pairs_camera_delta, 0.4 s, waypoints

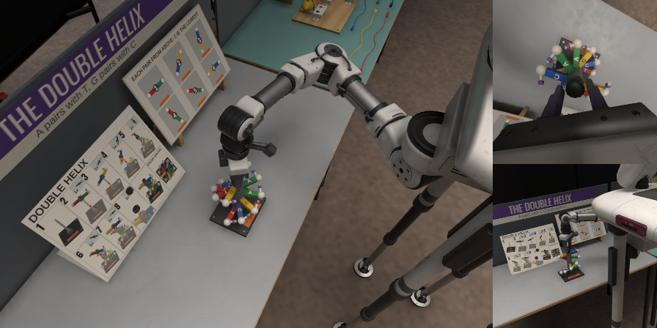R -25 34 991, -1 56 83, 15 82 -55, 42. Base. Camera 1803, 0 -56 -83

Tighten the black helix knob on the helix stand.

position x=+1 y=+1 z=+0 rotation rx=+0.1 ry=+1.3 rz=+2.0 grip=-42 | base forward=-1 left=+0 turn_left=+0.0
